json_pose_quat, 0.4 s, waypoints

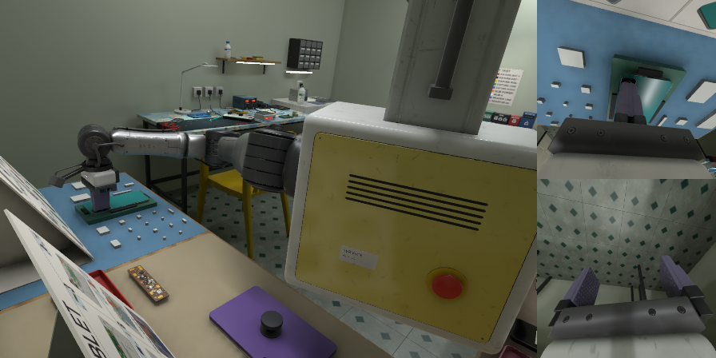R 448 -35 726, 0 0 -100, 0 -100 0, 94. L 64 719 888, 0 0 -100, 34 94 0, 0. Base. Camera -499 28 1310, 87 34 -37, 40 -91 9
{"right": {"position": [0.448, -0.035, 0.726], "rotation": [0.000, 1.000, 0.000, 0.000], "gripper": 0.094}, "left": {"position": [0.064, 0.719, 0.888], "rotation": [0.001, -0.175, -0.985, -0.002], "gripper": 0.000}, "base": [0.000, 0.000, 0.000]}

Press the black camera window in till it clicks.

{"left": {"position": [0.064, 0.719, 0.879]}}
